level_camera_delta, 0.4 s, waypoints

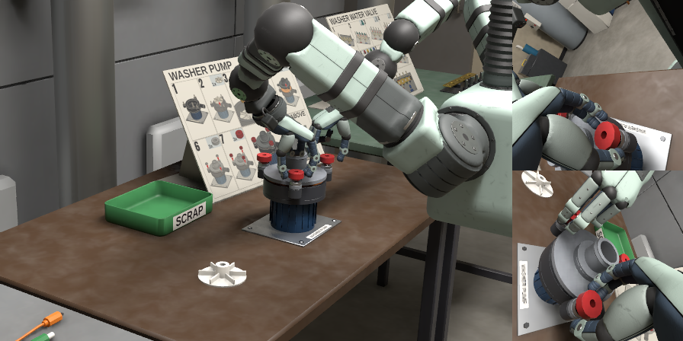R 160 504 1620, 2 100 0, -99 2 -15, 35, tips 13 15 104, 19 63 105, 5 63 106, -8 33 55. L 92 502 1513, 1 100 0, -90 0 -43, 35, tips 13 -15 105, 20 -63 106, 5 -64 105, -8 -34 55. Base. Camera 643, 1 32 95, 100 -3 0

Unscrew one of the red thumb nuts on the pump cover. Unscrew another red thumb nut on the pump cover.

R497500499501594502492t500504500i500495500m500495500r500500500 L499501500500594500493t500495500i500505500m500504500r500500500 B500500500
